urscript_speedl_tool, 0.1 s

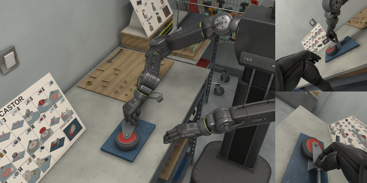R -21 866 908, 0 100 -1, -81 0 -58, 0, tips 17 33 104, 18 41 104, 6 38 59, -8 35 52, -18 34 48. L 153 821 761, -29 96 3, 95 29 -11, 81, tips 13 10 103, 18 -89 104, 3 -90 105, -11 -90 102, -24 -88 86. Base. Camera 938, 0 61 79, 100 0 0

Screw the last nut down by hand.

speedl(in_tool([0.000, 0.000, 0.000, 0.00, 0.00, 0.00]), a=5) # right
rq_move(255) # right
set_thumb([-0.052, -0.077, 0.019]) # right
set_index([0.026, 0.071, 0.020]) # right
set_middle([0.000, 0.000, 0.000]) # right
set_ring([0.000, 0.000, 0.000]) # right
set_little([0.000, 0.000, 0.000]) # right
speedl(in_tool([0.000, 0.000, 0.000, 0.00, 0.00, 0.00]), a=5) # left
rq_move(0) # left
set_thumb([0.000, 0.000, 0.000]) # left
set_index([0.000, 0.000, 0.000]) # left
set_middle([0.000, 0.000, 0.000]) # left
set_ring([0.000, 0.000, 0.000]) # left
set_little([0.000, 0.000, 0.000]) # left
set_base([0.000, 0.000, 0.00])
